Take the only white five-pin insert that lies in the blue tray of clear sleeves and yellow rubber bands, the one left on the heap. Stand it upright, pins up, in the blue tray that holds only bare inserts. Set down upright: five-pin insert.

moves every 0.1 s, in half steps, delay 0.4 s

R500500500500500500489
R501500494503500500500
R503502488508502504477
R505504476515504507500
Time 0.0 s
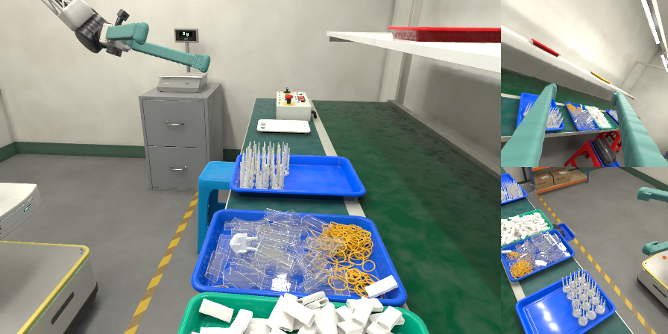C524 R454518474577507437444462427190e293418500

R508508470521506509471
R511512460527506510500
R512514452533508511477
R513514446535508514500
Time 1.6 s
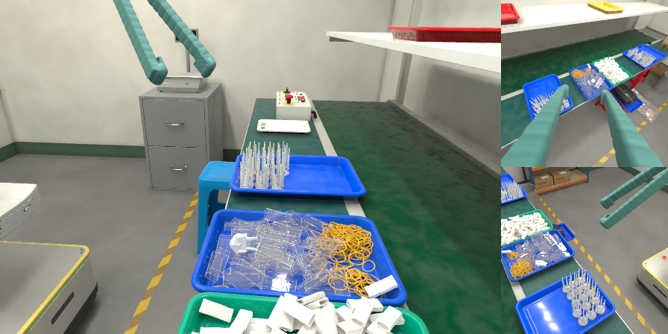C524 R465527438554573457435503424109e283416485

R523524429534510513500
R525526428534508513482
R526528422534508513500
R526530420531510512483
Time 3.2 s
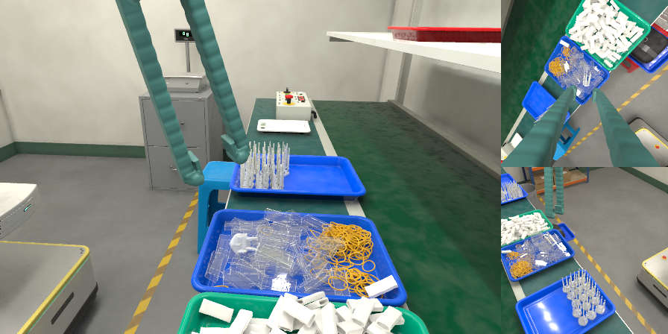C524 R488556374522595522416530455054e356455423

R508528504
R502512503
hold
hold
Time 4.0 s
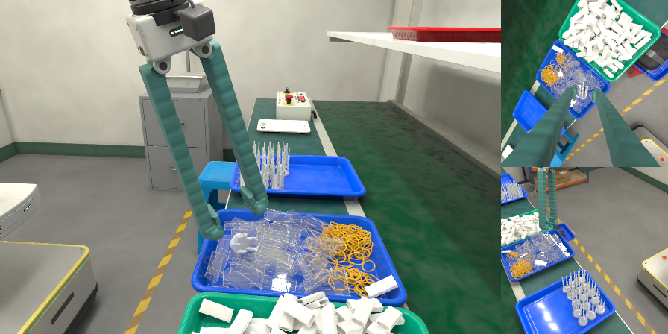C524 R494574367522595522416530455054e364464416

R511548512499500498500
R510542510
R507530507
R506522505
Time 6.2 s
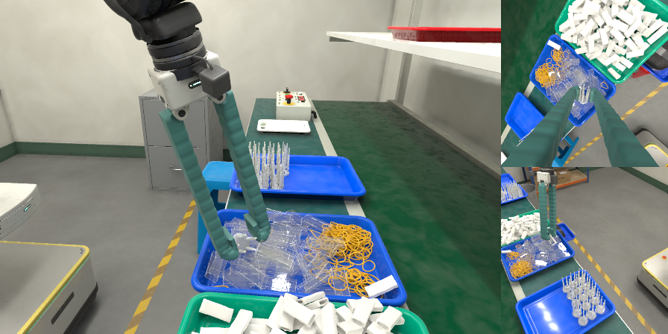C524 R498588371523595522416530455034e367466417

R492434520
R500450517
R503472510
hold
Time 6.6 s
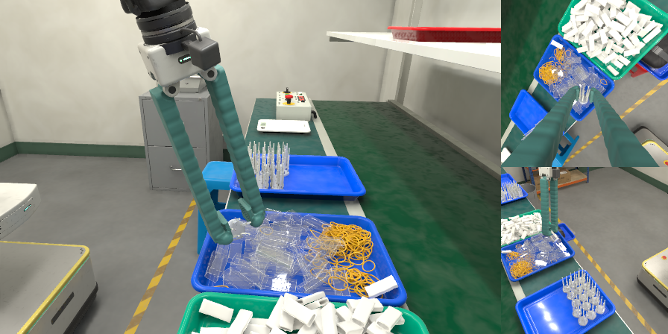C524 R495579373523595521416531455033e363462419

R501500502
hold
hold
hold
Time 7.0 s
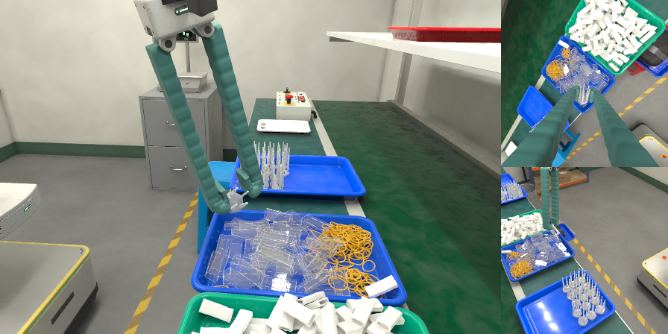C524 R495568376523595521416530455033e362459422

R513496518497500500500
R527494537493500497500
R540492555488500497500
R548492567485500496500
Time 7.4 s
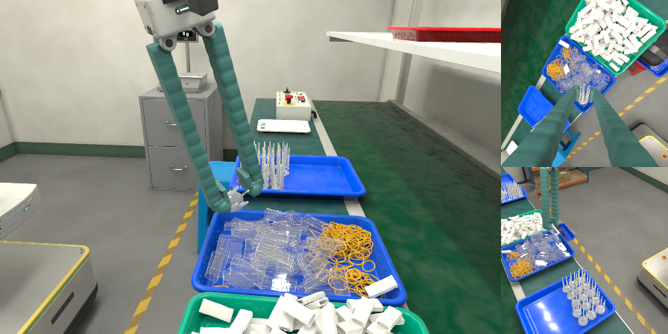C524 R495568376523595522416530455033e362460422

R558494577482500496500
R562496583479500495500
R565498586478500494500
R565498586477498492500
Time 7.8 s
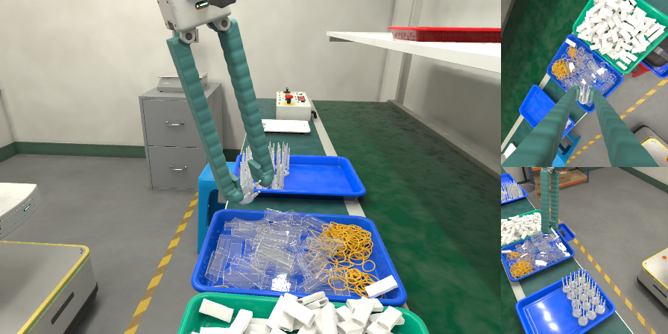C524 R501567385524596516417529453033e363458428

R565502586475498493500
R565502586474500491500
R565506586474500491500
R564506585471500491500
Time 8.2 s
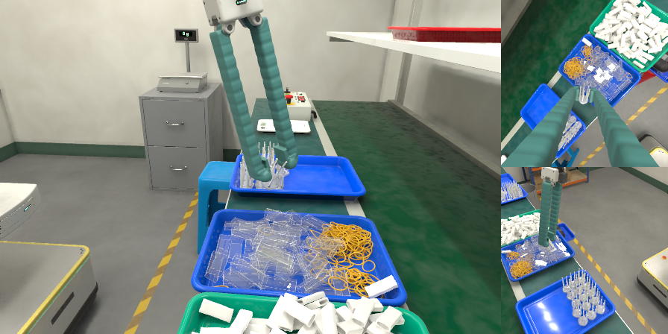C524 R514566403527596502417524449033e365454444

R565510586469498491500
R565512586469498491500
R562518583467500492500
R561524582466500490500
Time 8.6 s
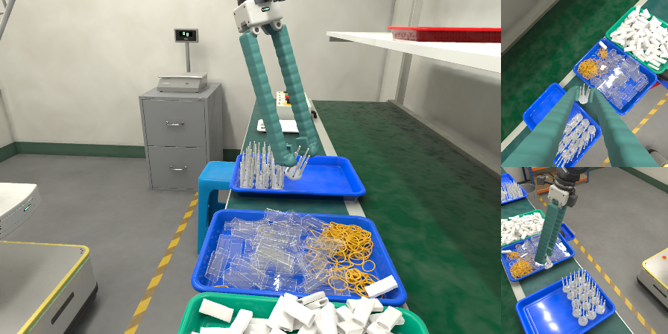C524 R528567421531593483419517444033e369452461

R559534578463498490500
R554540572463498490500
R542556551469498491500
R525560531474498491500
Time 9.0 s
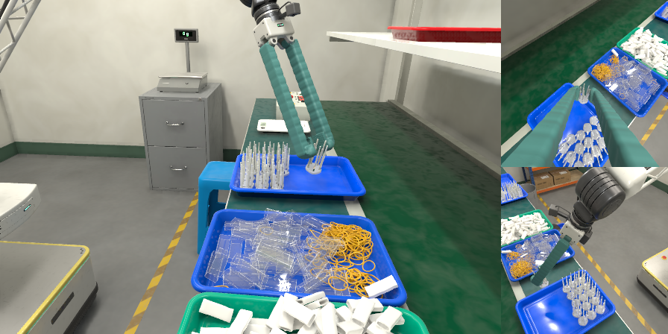C524 R541571439536585462420508441033e375456480

R509556513485498493500
R504546505
R499530498
R499518498
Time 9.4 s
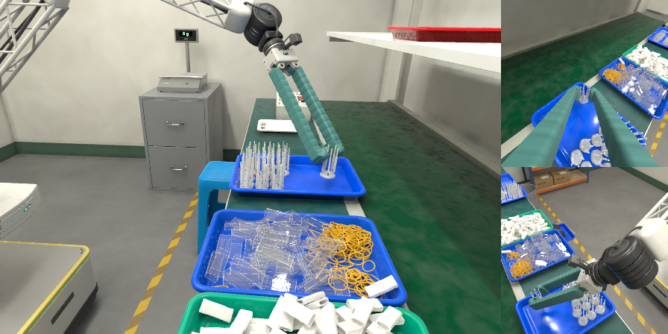C524 R551581453542571443420499439033e385465497

R499508498
hold
hold
hold
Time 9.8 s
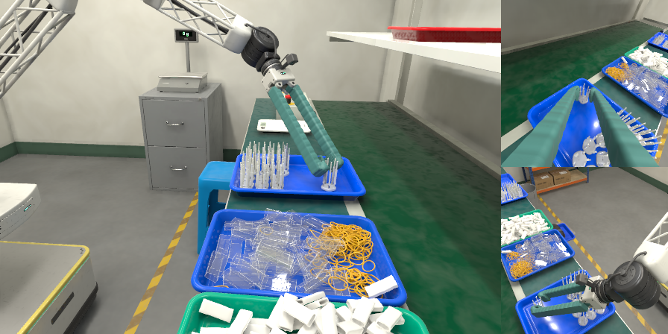C524 R552589454544567441421498439033e388468501

R500500500500500500520
hold
hold
hold
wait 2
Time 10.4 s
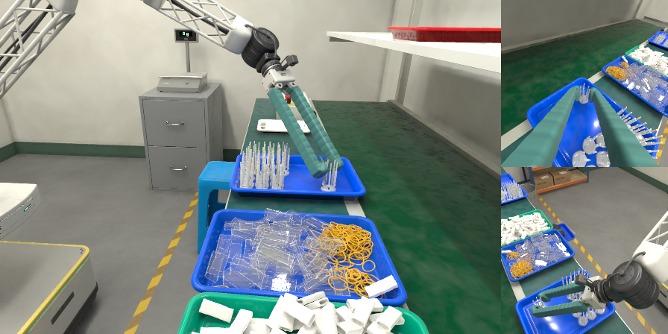C524 R552590454544568441421498439033e388469501

hold
hold
R495492504500500500516
R491482511
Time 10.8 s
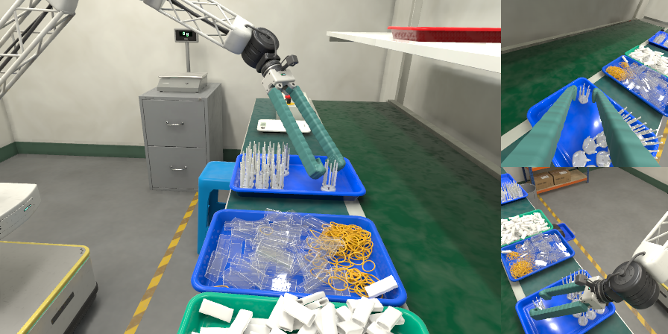C524 R552590454544568441421498439054e388469501

R483464524
R477450534
R471434538
R469428539
R470422541
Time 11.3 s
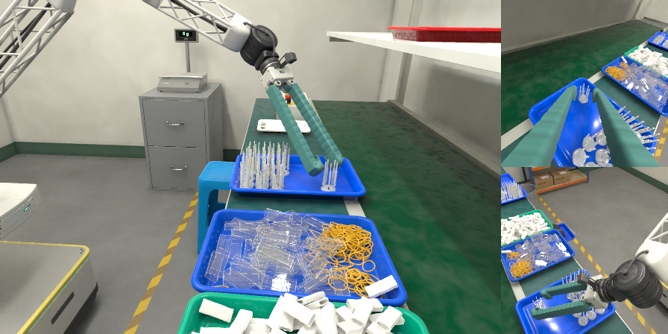C524 R551588456544568441421498439054e387467501

R472424537
R479434530
R484450522
R489470513
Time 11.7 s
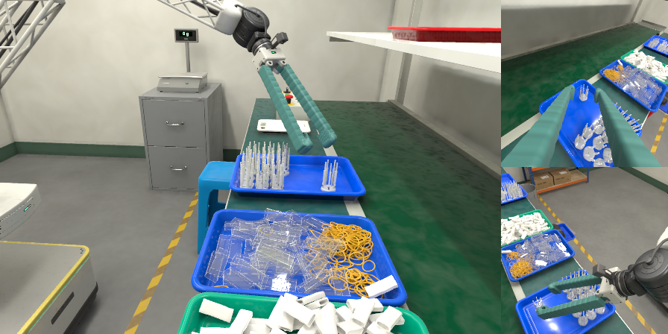C524 R545574464544567441421498439070e380461505

hold
R500496500
hold
hold
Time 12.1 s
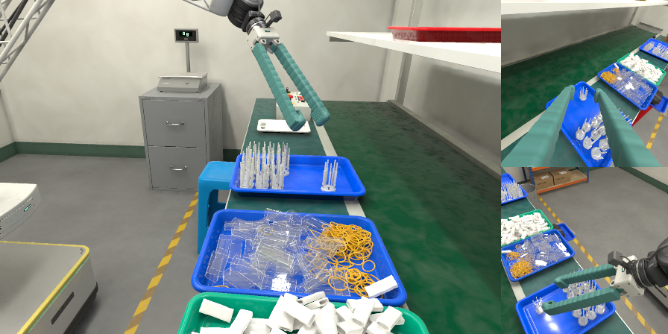C524 R540561470544568441421498439070e373455507

hold
hold
hold
hold
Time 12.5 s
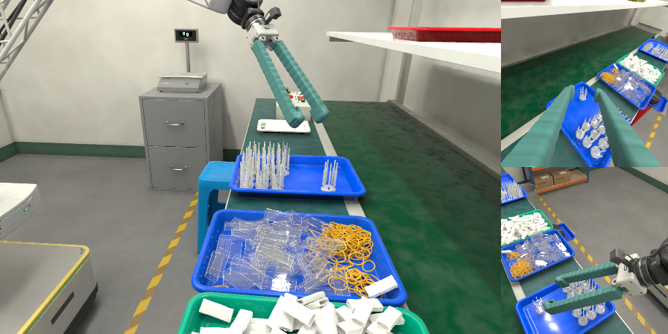C524 R540560470544568441421498439070e372455507

hold
hold
R500500500
hold
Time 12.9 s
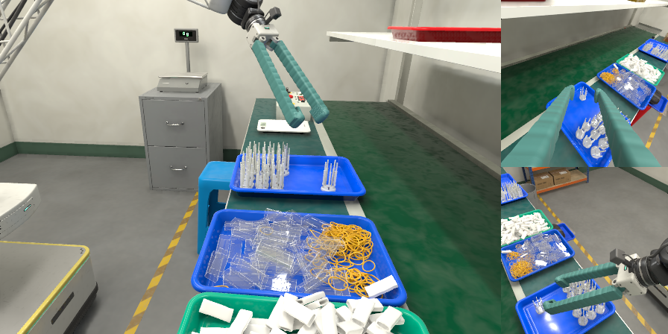C524 R540560470544568441421498439070e372455507

hold
hold
hold
hold
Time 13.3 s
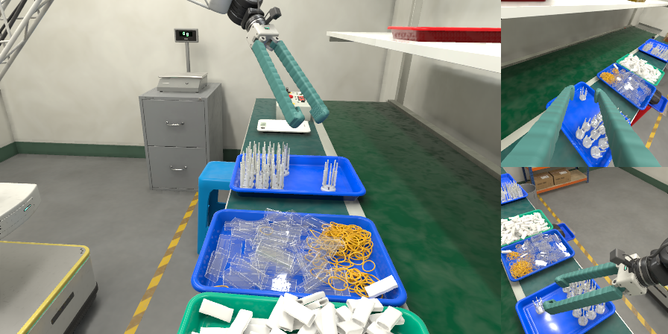C524 R540560470544568441421498439070e372455507

done
